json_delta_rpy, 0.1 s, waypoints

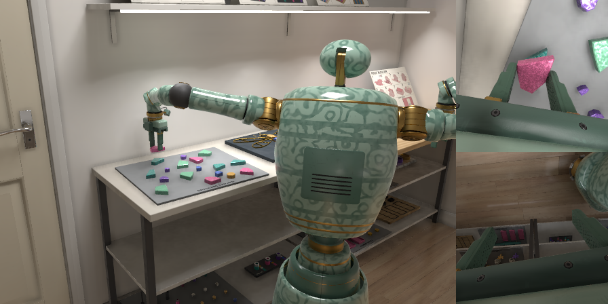R 399 -401 152, 0 0 -100, -87 49 0, 110. L 235 744 82, -1 0 -100, -47 -89 0, 44. Base. Camera -1323 6 638, 91 24 -32, 26 -97 0

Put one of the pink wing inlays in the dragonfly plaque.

{"right": {"position": {"x": 0.4, "y": -0.1, "z": -0.2}, "rotation": {"roll": 0.7, "pitch": 0.1, "yaw": 0.7}}, "left": {"position": {"x": 24.7, "y": -20.7, "z": -0.8}, "rotation": {"roll": -0.4, "pitch": -0.2, "yaw": 1.1}, "grip": 0.37}, "base": {"forward": 0.1, "left": 0.0, "turn_left": 0.0}}
